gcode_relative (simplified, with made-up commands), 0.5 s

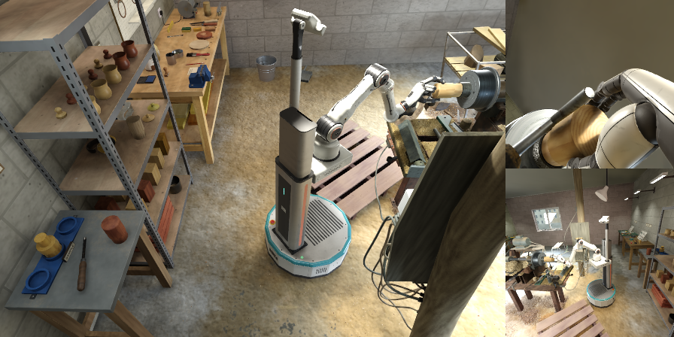R 818 -128 311, 79 -61 3, 18 28 94, 80, tips 22 13 177, 34 115 178, 9 115 178, -14 61 80, -31 59 72. Base. Camera -950 -909 1387, 34 60 -72, 84 -54 -5

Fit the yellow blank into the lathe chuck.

G91 G1 X9.7 Y-6.2 Z-0.6 A0.0 B0.0 C0.0 S65.5
